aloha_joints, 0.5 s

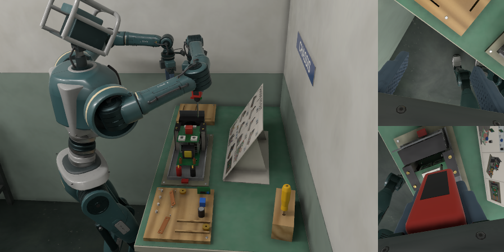R joints 103 11 -92 76 -78 92 18, 502 -7 295, 2 1 -100, 72 -69 1, 42. L joints 102 49 -105 84 -82 84 -160, 524 298 214, 0 0 -100, -24 -97 0, 84. Torso joints 451. Base. Camera -264 -1294 995, 42 75 -51, 86 -51 -4
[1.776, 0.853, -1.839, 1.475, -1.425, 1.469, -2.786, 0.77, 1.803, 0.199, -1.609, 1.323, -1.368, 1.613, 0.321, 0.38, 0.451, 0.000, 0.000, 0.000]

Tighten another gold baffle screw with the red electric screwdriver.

[1.776, 0.851, -1.839, 1.473, -1.425, 1.469, -2.786, 0.77, 1.833, 0.118, -1.580, 1.511, -1.337, 1.591, 0.603, 0.29, 0.451, 0.000, 0.000, 0.000]
